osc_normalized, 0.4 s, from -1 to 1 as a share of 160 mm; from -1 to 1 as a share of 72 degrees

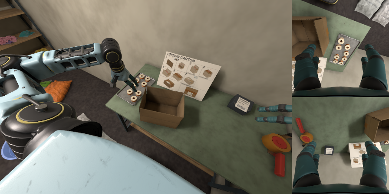R 427 -291 417, 27 7 -96, -2 100 6, 112, tips 18 -66 131, 19 67 131, -19 66 131, -19 -66 131. L 387 325 301, 14 4 -99, -27 96 0, 112, tips 19 66 131, 19 -67 131, -19 -66 131, -19 66 131. Base. Head 29 54. Camera 116 36 718, 50 29 -81, 49 -87 0

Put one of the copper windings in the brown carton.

[-0.002, -0.015, -0.003, 0.002, 0.000, 0.000, -1.00, 0.000, 0.000, 0.000, 0.000, 0.000, 0.000, 0.000, 0.000, 0.000, 0.000, 0.000, 0.000, -0.002, -0.014, 0.004, 0.002, 0.000, 0.000, -1.00, 0.000, 0.000, 0.000, 0.000, 0.000, 0.000, 0.000, 0.000, 0.000, 0.000, 0.000, 0.000, 0.073, 0.265, -0.061, 0.000, 0.000]
